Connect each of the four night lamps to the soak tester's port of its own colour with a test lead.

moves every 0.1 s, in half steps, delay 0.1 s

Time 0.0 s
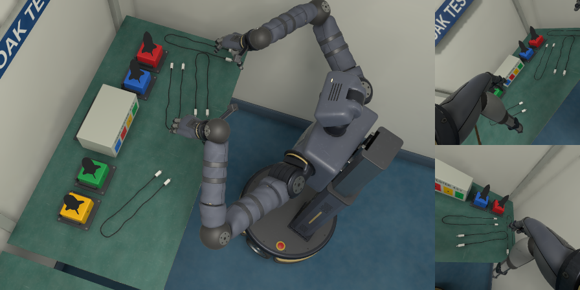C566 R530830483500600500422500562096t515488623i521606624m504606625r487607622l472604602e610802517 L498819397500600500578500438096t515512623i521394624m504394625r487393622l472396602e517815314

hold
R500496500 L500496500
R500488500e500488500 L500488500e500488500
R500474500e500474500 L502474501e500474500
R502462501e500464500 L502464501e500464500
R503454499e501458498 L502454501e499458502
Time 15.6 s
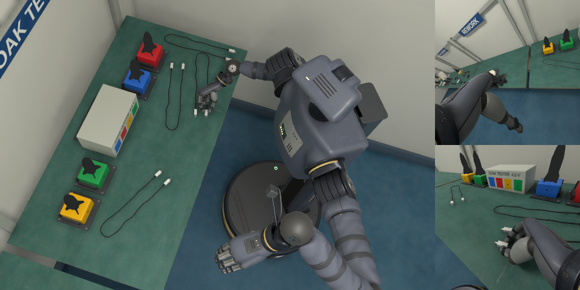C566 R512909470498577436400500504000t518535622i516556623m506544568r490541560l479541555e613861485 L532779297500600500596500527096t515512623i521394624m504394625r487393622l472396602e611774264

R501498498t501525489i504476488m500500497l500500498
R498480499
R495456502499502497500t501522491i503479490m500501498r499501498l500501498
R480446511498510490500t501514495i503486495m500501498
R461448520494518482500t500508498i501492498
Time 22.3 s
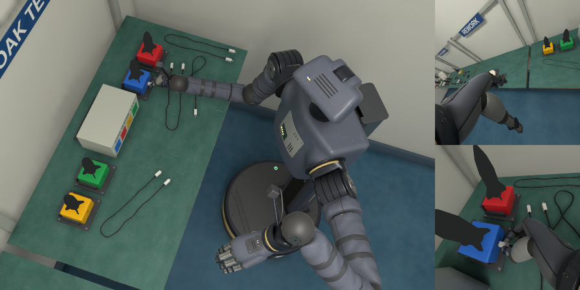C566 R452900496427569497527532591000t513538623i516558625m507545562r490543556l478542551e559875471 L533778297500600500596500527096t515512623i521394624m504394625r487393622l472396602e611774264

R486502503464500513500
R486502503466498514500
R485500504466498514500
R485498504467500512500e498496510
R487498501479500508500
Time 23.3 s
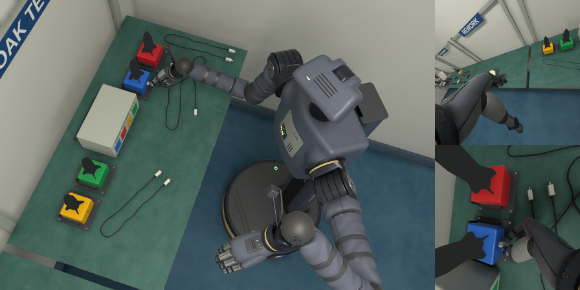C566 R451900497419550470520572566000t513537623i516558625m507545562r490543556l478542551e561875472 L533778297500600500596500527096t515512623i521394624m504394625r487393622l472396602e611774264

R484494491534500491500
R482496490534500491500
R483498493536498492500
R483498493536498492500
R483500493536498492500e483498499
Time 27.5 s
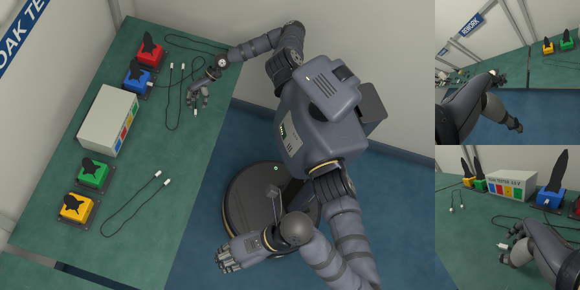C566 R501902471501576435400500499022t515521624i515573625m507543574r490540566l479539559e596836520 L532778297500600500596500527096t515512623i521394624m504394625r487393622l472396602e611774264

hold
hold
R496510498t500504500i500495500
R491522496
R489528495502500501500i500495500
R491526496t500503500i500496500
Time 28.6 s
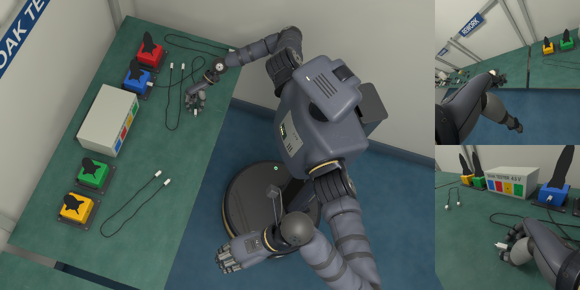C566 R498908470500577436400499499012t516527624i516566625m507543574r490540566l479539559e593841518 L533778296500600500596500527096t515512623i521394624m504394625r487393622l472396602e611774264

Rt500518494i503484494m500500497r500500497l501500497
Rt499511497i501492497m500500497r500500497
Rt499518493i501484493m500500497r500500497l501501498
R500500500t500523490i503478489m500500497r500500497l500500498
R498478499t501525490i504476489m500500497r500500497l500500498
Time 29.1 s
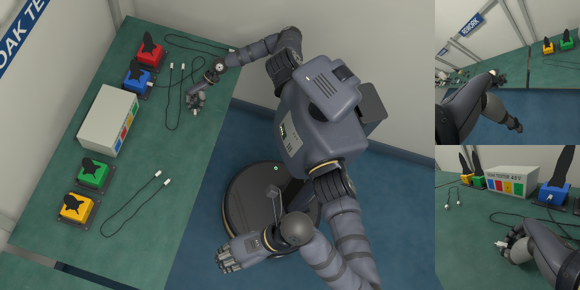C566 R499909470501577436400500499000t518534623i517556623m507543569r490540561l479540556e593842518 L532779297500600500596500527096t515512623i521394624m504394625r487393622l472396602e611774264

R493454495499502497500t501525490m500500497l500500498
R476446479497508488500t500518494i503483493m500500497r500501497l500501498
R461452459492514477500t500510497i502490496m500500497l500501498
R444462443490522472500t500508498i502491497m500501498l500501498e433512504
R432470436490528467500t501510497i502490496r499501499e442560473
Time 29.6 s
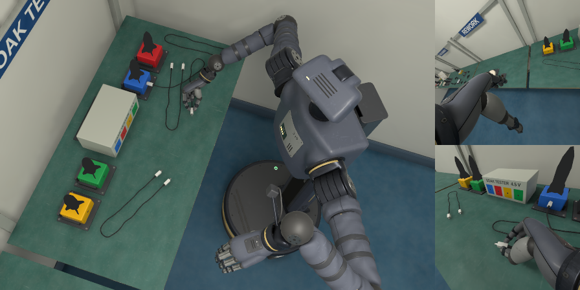C566 R494898465504575434401509505000t517534623i516556624m507543564r490541557l479541552e585832525 L532778297500600500596500527096t515512623i521394624m504394625r487393622l472396602e611774264

R428480434491538475500t501514495i502487494m500502499l500501499e453586447
R431492433493548486500t502518493i503484492r500502499e469606419
R434498430494554493500t502521492i503481491e478616395
R434500430496556498500t502523490i503479489e475610376
R434500430496556498500t503526489i501476487e468596362
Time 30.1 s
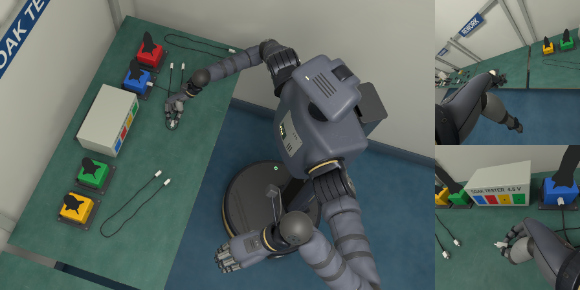C566 R475894446491569428413529539001t517535623i520556624m507546562r490542556l478542551e573857507 L532778297500600500596500527096t515512623i521394624m504394625r487393622l472396602e611774264

R434502430497556497500t505525489r499501500e460578355
R434502430497556497500t507527489i503474487e453558350
R434502430494556498500t507527488e444534361
R435504429495556496500e428510393
R436504431497554497500t503524490i505477489e413492419
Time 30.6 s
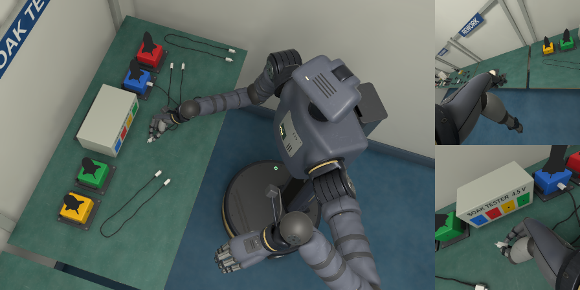C566 R455894427456567439446534577001t518535623i516555624m507546562r490543556l478542551e561876469 L532778297500600500596500527096t515512623i521394624m504394625r487393622l472396602e611774264

R442506447496554498500t502527488i505475487e413482439
R453508467496556498500t501524490i505477489e418474452
R462510486498556499500t500519493i503482492r500500499e430472455
R470514500500556500500t500510497i502490496m500500499e448474443
R473514506500550500500t500510497e459476437
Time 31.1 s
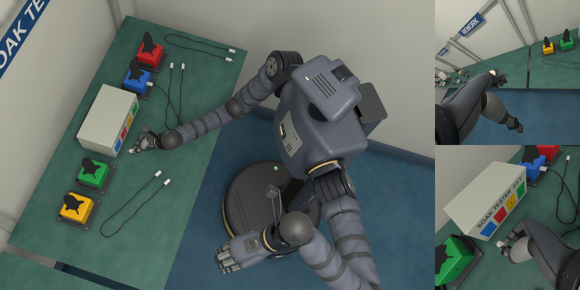C566 R440896416434566464487537592001t519535623i516556624m507546562r490543556l478542551e539871451 L532779297500600500596500527096t515512623i521394624m504394625r487393622l472396602e611774264

R476512505500544500500t500512496i502489495e464474441
R481510503500536500500t500511496i501490496m500500501
R487508501500524500500
R493504501500512500500
hold
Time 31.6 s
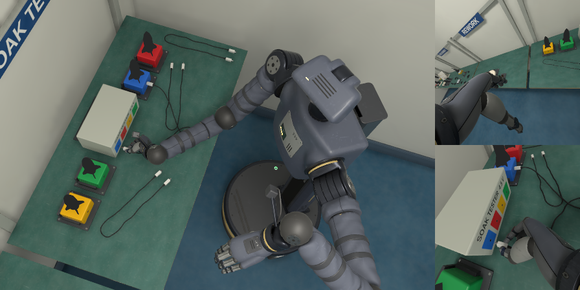C566 R433900417425566495527537589002t518534623i516556624m507546562r490543555l478542551e530864437 L532779296500600500596500527096t515512623i521394624m504394625r487393622l472396602e611774264

hold
hold
hold
R495500507499500493500
R488498512496498490500
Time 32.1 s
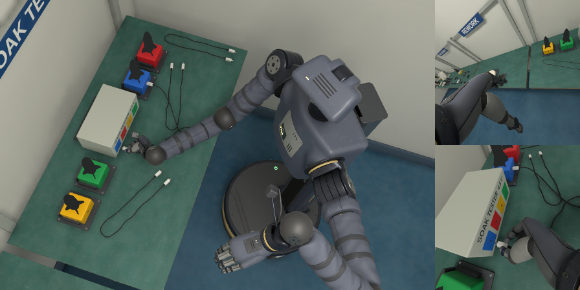C566 R433900418425567496529537588001t518534623i516556624m507546563r490543555l478542551e529864436 L532779297500600500596500527096t515512623i521394624m504394625r487393622l472396602e611774264

R487498510497498492500
R493500506497500497500
R495500502496500500500
R492500503492500503500
R491500505482500506500
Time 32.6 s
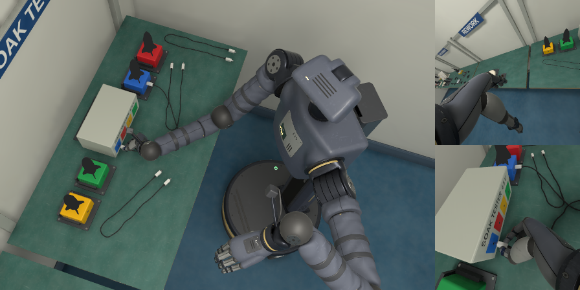C566 R431900420429570494530538587001t518534623i516556624m507546563r490543555l478542551e527862437 L532779297500600500596500527096t515512623i521394624m504394625r487393622l472396602e611774264

R493500506473500508500
R493502506469500511500
R492502508472500510500t501514496i503486495
R493500506484500506500t501517494i503483492
R493498501494500504500t502519493i504479491
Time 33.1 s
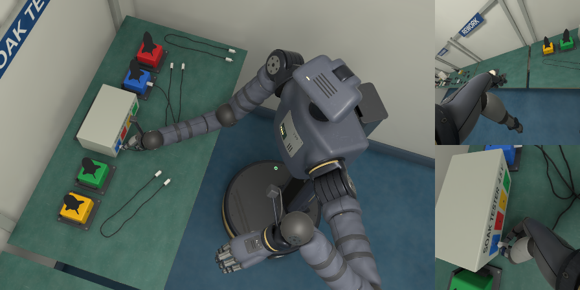C566 R429900420424561478526560575001t517535623i517556624m507546563r490543555l478542551e531865441 L533778297500600500596500527096t515512623i521394624m504394625r487393622l472396602e611774264

Rt502524490i505477489
Rt502527488i505474487
R495500502499500502500t502528487i505473486
R492502503487500505500
R492502503472500510500i505472486
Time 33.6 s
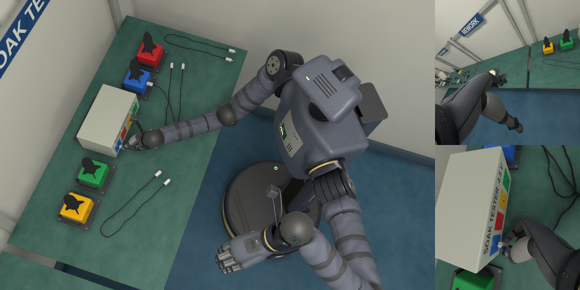C566 R429900420423559476526563573000t516536623i517556624m507546563r490543555l478542551e532866441 L532778297500600500596500527096t515512623i521394624m504394625r487393622l472396602e611774264

R491500505467500512500e520514524
R490500504469500511500
R487498501494500504500
R486494496521498496500
R485492494532498492500
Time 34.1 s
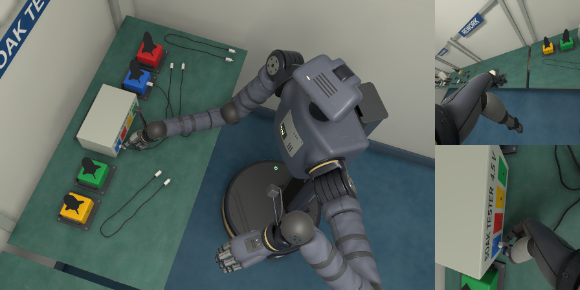C566 R428900421420550467522576562000t514537622i516557625m507546563r490543555l478542551e536869445 L533778297500600500596500527096t515512623i521394624m504394625r487393622l472396602e611774264

R483494493534500491500
R483494495537500490500
R483494495537500490500
R483496495534500491500
R483496495532498492500t506526489i506469485
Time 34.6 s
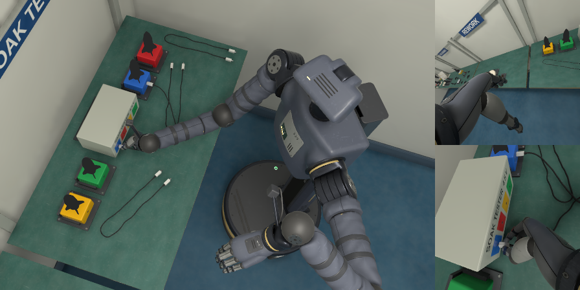C566 R428900421427567487529549582000t513538622i516558625m507546563r490543555l478542551e528863439 L533778297500600500596500527096t515512623i521394624m504394625r487393622l472396602e611774264

R484496496521498496500
hold
R487500501502500501500t506524489i506468483
R487500501
hold
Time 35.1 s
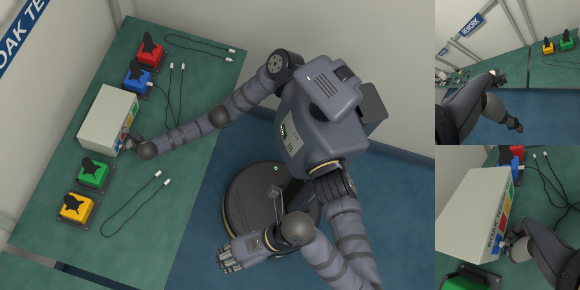C566 R428900420429570495531537588000t513539622i516559626m507546563r490543555l478542551e524859436 L533778297500600500596500527096t515512623i521394624m504394625r487393622l472396602e611774264

R487500501497498503500
R485500500486498507500
R485498500474500511500
R484498502467500512500
R485500504464498513500e521520528
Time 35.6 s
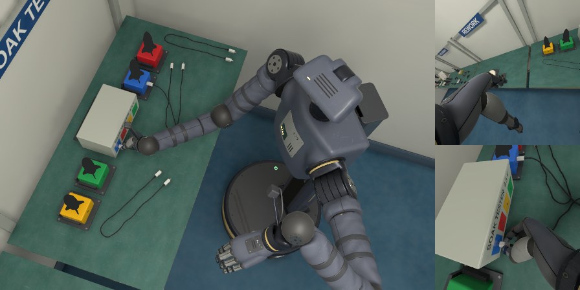C566 R427900420426566486529550581000t512539622i516559626m507546563r490543555l478542551e526862437 L533778297500600500596500527096t515512623i521394624m504394625r487393622l472396602e611774264

R487500505465498516500e522520529
R490500504466500514500e523518523
R492498503464500513500t509524489
R492498503466498514500
R490496502481498509500
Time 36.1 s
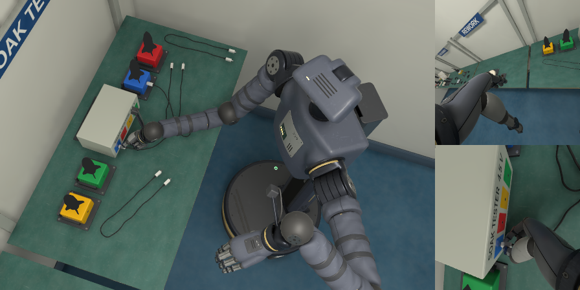C566 R427900421420550467522577560000t511539622i517558626m507546563r490543555l478542551e533867444 L532778297500600500596500527096t515512623i521394624m504394625r487393622l472396602e611774264

R489494500493500506500
Rt507526488i505468483
hold
hold
hold
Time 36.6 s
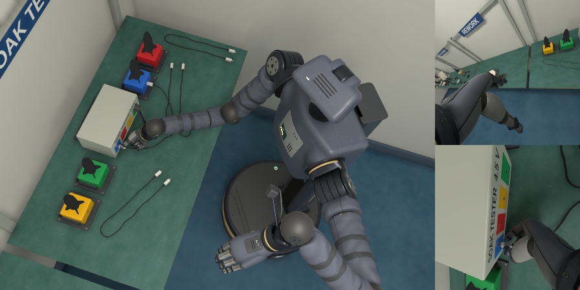C566 R427900422419546464521581555000t510539622i517558626m507546563r490543555l478542551e536869445 L532778297500600500596500527096t515512623i521394624m504394625r487393622l472396602e611774264

hold
hold
R486494492514498497500
R483492488529498493500
R481492488534500491500
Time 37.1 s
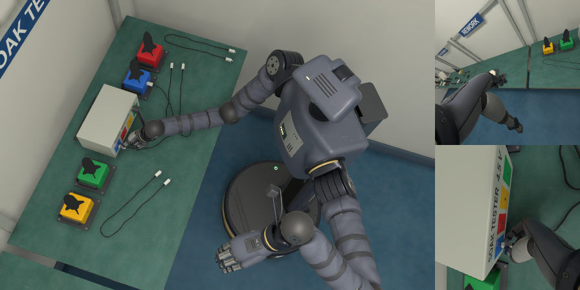C566 R426900421420550467522576561000t509540622i517558625m507546563r490543555l478542551e534868445 L533778297500600500596500527096t515512623i521394624m504394625r487393622l472396602e611774264

R482494490536500492500
R484494491536500492500
R483496493534500491500
R483498493535500489500
R483498495534498491500
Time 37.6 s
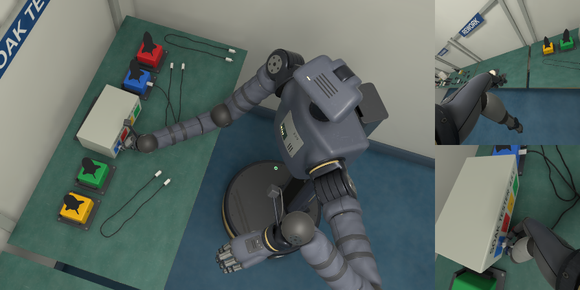C566 R425900420426565484528552580000t507540621i517558625m507546563r490543555l478542551e526862438 L533778297500600500596500527096t515512623i521394624m504394625r487393622l472396602e611774264

R484500497521498496500
hold
hold
hold
R485500500
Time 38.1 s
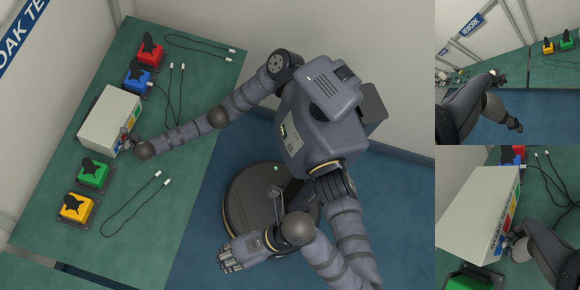C566 R425900420429570494530538587000t507540621i517558625m507546563r490543555l478542551e522858434 L533778297500600500596500527096t515512623i521394624m504394625r487393622l472396602e611774264

R487500501t507517494i503478491
R493502501500500500500t502504499i501495499
R497502501t500499500i499501500
R499502502t500497500i499502500
R502502501t501496500i499503499
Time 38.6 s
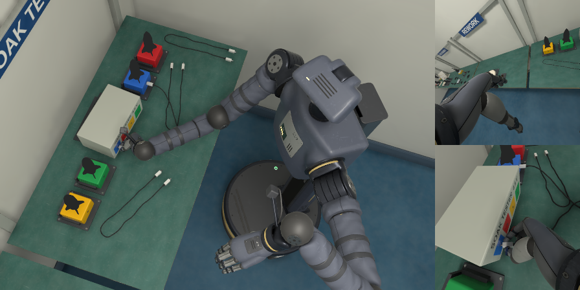C566 R426900420429570494531538587000t506539621i517560626m507546563r490543555l478542551e523858435 L532779296500600500596500527096t515512623i521394624m504394625r487393622l472396602e611774264

Rt501495500i499505499m500500501r500499501l500500501
R503500499t505491502i498506500m500499505r500498504l500498504
Rt507491502i499504500m500498507r500497505l500499503
Rt506494502m500497505r500499506l501498505
Rm499500503l501500503
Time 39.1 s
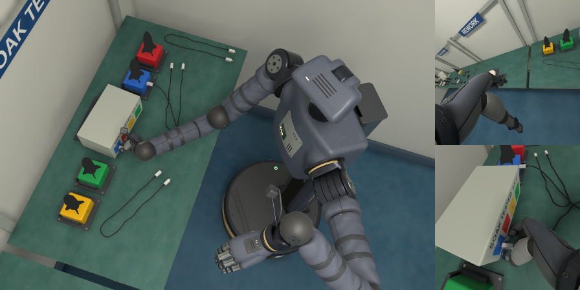C566 R426900420429570494530538587011t511529623i515566625m507544567r490541559l478540554e523859435 L532779297500600500596500527096t515512623i521394624m504394625r487393622l472396602e611774264

Rt502499501m499500502r500500502l500500503
R502500501501500498500t502504501i500496500m499501505r500500504l501499504
R506502502503500497500t501504500
R510504507505498498500t501505500i500496500m500500503
R515506506506496496500t500505500i500496500
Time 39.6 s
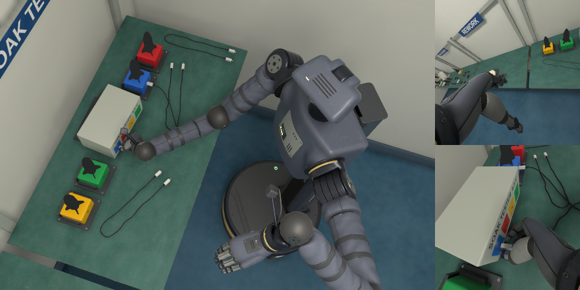C566 R427900420430571495531536588008t515530624i516563625m506544574r490541566l479539560e523859435 L532779297500600500596500527096t515512623i521394624m504394625r487393622l472396602e611774264

R513504505506498496500t500499500i500496500
Ri500495500
R504502502i500495500
Ri501495500
Ri501495500
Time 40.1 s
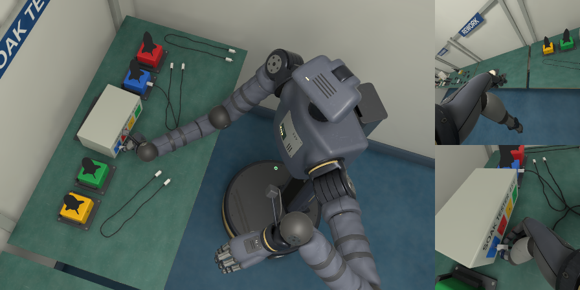C566 R429901421432573497530532590007t515528625i516557626m506543574r490541566l479539560e524860435 L532779297500600500596500527096t515512623i521394624m504394625r487393622l472396602e611774264

Rt500502500i501495500
Rt500504499i500498499l500500499
R499496497t501515496i502489495m500500498r500500498l500501498
Rt502525491i504480489m500500497r500500497l500500497
Rt503528489i505476487m500500497r500500497l501500497
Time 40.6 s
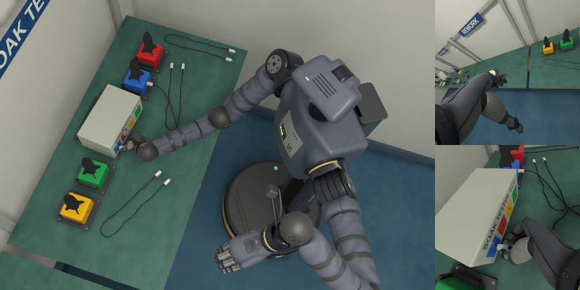C566 R429901420432573497530532590003t515530624i517552625m506543573r490541565l479539559e524860435 L532779297500600500596500527096t515512623i521394624m504394625r487393622l472396602e611774264

R500498500i505476487m500500497r500500497l501500497
Rt503527490i505475487m500500497r500500497
Rm500500497r500500497l500500498
R499500502495498502500m500500497r500500497l500500498e500502511
R495500502482498507500e507510520
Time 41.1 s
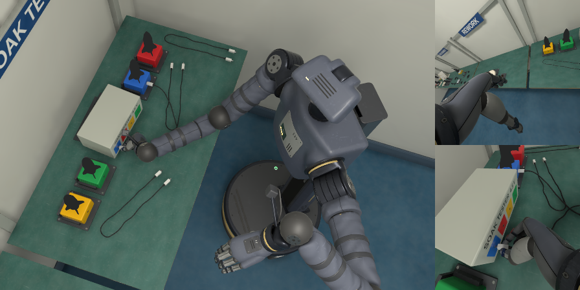C566 R429901420432573497530532590001t515531624i517552625m506544569r490540561l479539555e524860435 L532779297500600500596500527096t515512623i521394624m504394625r487393622l472396602e611774264

R490500504467500510500t503528489i505474486m500500497r500501497l500501498
R484500506462500512500t504531487i506471483m500500497
R483500508461500514500t506534484i507468479m500500497l500501498
R484500506461500516500t508534484i507467479m500501498r500501498l500501499
R485500504461500516500m500501498l500501499
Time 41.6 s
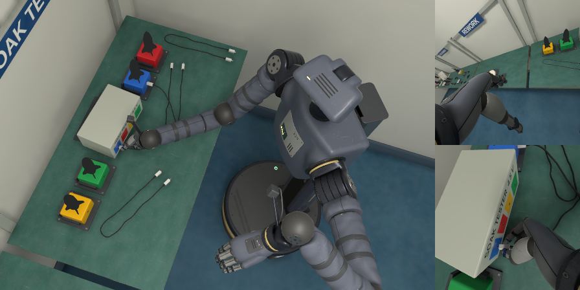C566 R428901421426563478526558577000t511533623i517552625m506544565r490541557l478540552e529864441 L533778297500600500596500527096t515512623i521394624m504394625r487393622l472396602e611774264

R485498504461500516500i507468480r500501499l500501499
R486496503466500514500t511534484r499501499
R487494501481500509500
Rt509536483i507466479
hold
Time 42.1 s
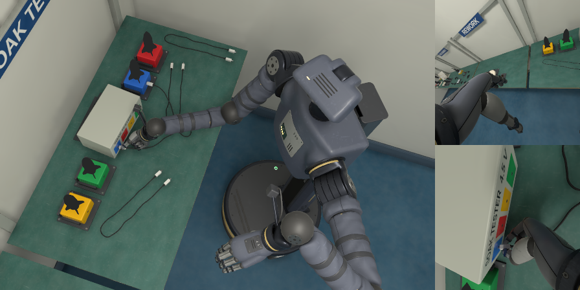C566 R427901422420547462520580556000t509533623i517552625m506545563r490543556l478542551e536869445 L533778297500600500596500527096t515512623i521394624m504394625r487393622l472396602e611774264

hold
R487494499i508464479
hold
R493496497
R502498496500500500500t512535484i508462478
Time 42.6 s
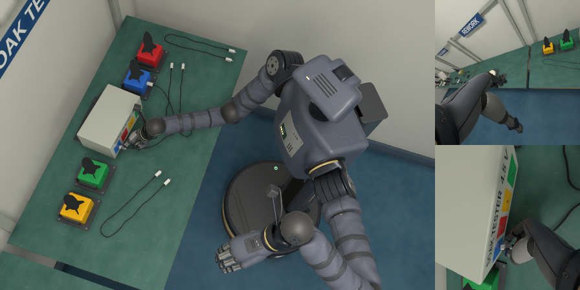C566 R427901422420546462520580556000t507535622i516553626m506545563r489543556l478542551e536869445 L532778297500600500596500527096t515512623i521394624m504394625r487393622l472396602e611774264

R509500495501500498500
R514500493506500496500
R517498490515500496500t511537483i508462477e498500499
R515496491525500493500
R511494494533498490500t520531486
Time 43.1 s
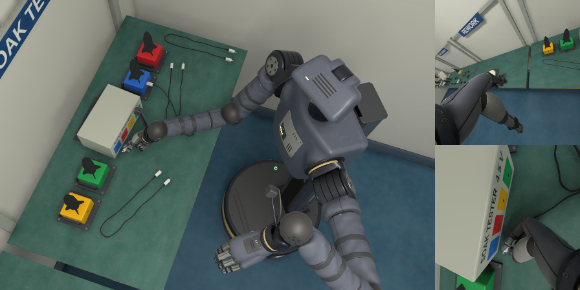C566 R430902421421551465522576561000t498543619i519538620m506545563r489543556l478542551e537869445 L532779297500600500596500527096t515512623i521394624m504394625r487393622l472396602e611774264

R508494491538498488500t509514494i501492494
R508496491540500487500t509513494i501493495
R507496494527500492500i501494496m500499500
Ri502492493
hold
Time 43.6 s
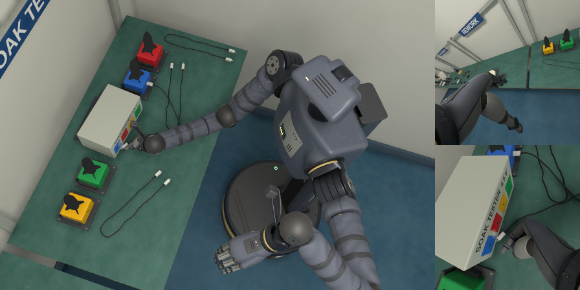C566 R433901419427566483527551581000t510558615i521528615m506547563r489543556l478542551e532866440 L532779296500600500596500527096t515512623i521394624m504394625r487393622l472396602e611774264

hold
R507496499500492500500t506507496i501499499m500499500r500500501l500500501
R515492496502482501500t502491503i498519510m500497504r501498503l501499503
R523486492502472501500t499470508i496538514m500495507r500498506l501498507
R528482490502464501500t498463508i496547513m500498507r500498509l501499504
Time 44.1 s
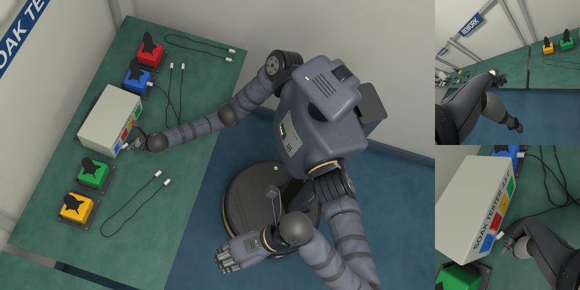C566 R435900419429566477519550584000t511556616i520530615m506545565r490541558l478541553e534867442 L532779296500600500596500527096t515512623i521394624m504394625r487393622l472396602e611774264

R533478488502456501500t498469505i499536508m500500506l500499502e524516556
R537478485503450499500t503483502i498519502m500501505l500500502e515508576
R537478485504448500500t505494501e512504575
R538476483504448502500i498502500e520506554
R539474484502448501500l501500502
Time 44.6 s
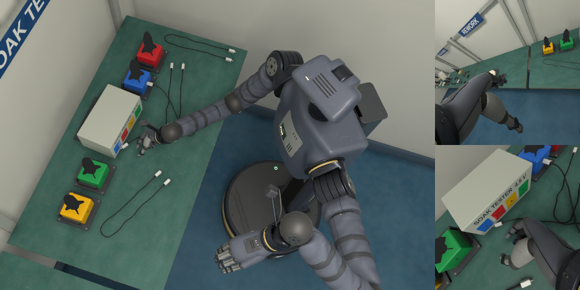C566 R445893414445567450481547586024t512520624i517574626m506544574r490540566l478540558e539871458 L532779297500600500596500527096t515512623i521394624m504394625r487393622l472396602e611774264

R540474482504450502500
R547476477508452506500t502501500i499499499
R557476472511452511500
R566474467512454518500t501501501
R574474464515458522500e526496546
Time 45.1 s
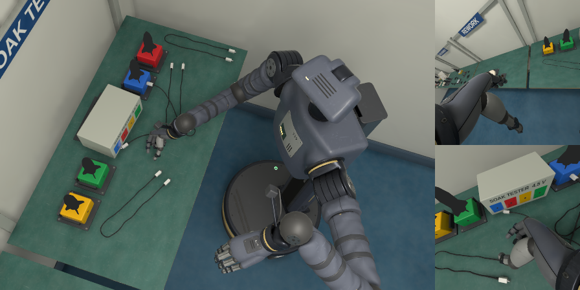C566 R460886407469569435440539570023t515520624i515573625m506544574r490540566l479540559e545871471 L532779297500600500596500527096t515512623i521394624m504394625r487393622l472396602e611774264

R577474463516458524500e522492544
R577476463516458524500e519492541
R574478464515460522500e514492534
R570478464514460519500
R559480469512466518500
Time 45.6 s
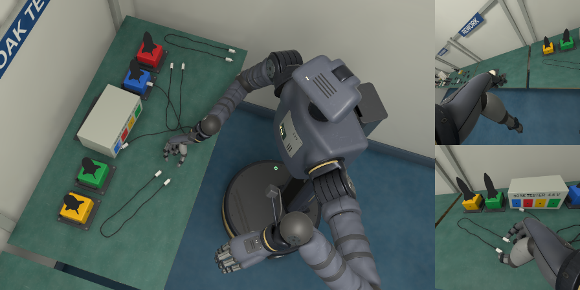C566 R481879396479574436411513544023t515520625i515573625m506544574r490540566l479540559e551869482 L532779297500600500596500527096t515512623i521394624m504394625r487393622l472396602e611774264

R550484476509472515500
R538488482507478509500
R524492489506486507500
R511496494
R503498497500498500500
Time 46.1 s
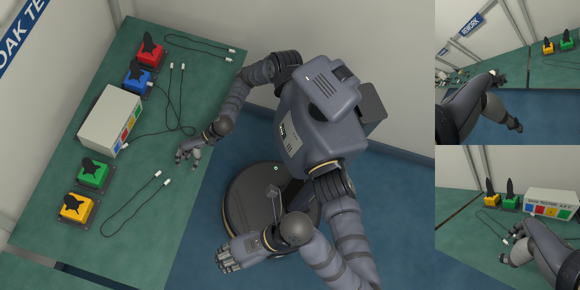C566 R492876391484577438403500525023t515521625i515573625m506544574r490540566l479540559e552868486 L532779297500600500596500527096t515512623i521394624m504394625r487393622l472396602e611774264

hold
hold
hold
B500500497
B500500491
B501500484
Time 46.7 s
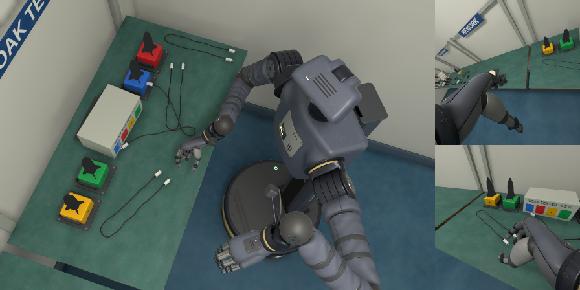C566 R492876391484577438403500525023t515521625i515573625m506544574r490540566l479540559e552868486 L532779297500600500596500527096t515512623i521394624m504394625r487393622l472396602e610774264

B501500478
R499500502 B501500472
B501500466
L499500502 B501500461
R499500502 B501500455
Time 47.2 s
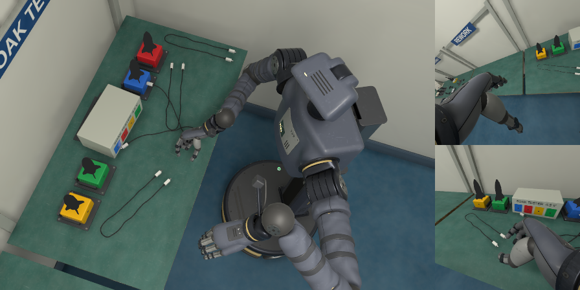C566 R491876402479577440406500534023t515521625i515573625m506544574r490540566l479540559e559868490 L522779304500600500598500518096t515512623i521394624m504394625r487393622l472396602e597774264

B501500450
B502500445
B502500441
L499500502 B502500437
R502500501 B502500433
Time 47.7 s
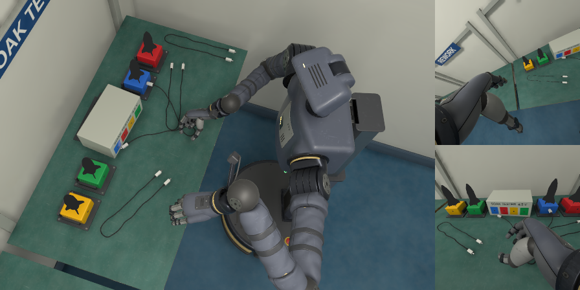C566 R493876427466577446416500554023t515521625i515573625m506544574r490540566l479540559e577868498 L501779325500600500600500496096t515512623i521394624m504394625r487393622l472396602e569774269

L501498503 B502500429
B502500426
B502500423
B502500421
B502500419
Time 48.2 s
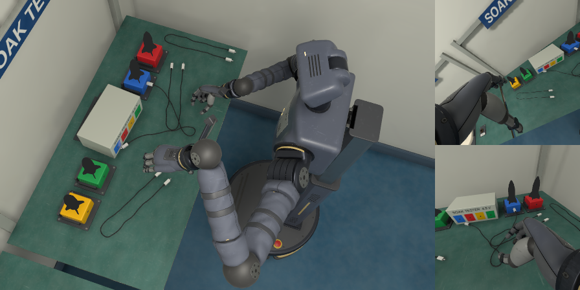C566 R504876458452577458434500575023t515521625i515573625m506544574r490540566l479540559e603868502 L482779358500600500595500468096t515512623i521394624m504394625r487393622l472396602e532774284

B503500418
R501500503 B503500417
L499500502 B502500416
B502500416
B503500417
